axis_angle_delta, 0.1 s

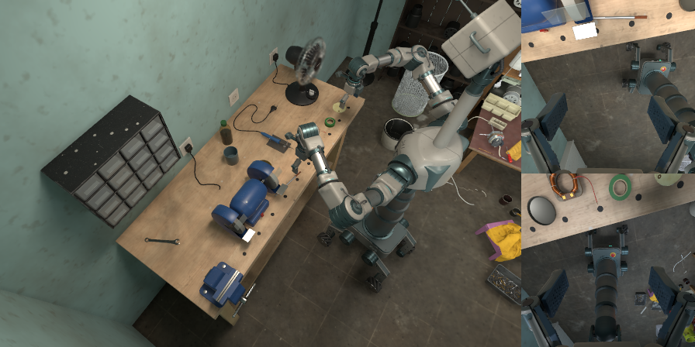R 452 -27 282, 0 0 -100, 0 -100 0, 96. L 337 421 323, 0 0 -100, 0 -100 0, 96. Base. Camera -110 1017 1472, 40 -32 -86, -68 -74 -4

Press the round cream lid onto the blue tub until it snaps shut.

right position: 0.0 0.0 0.0
left position: 0.0 0.0 0.0
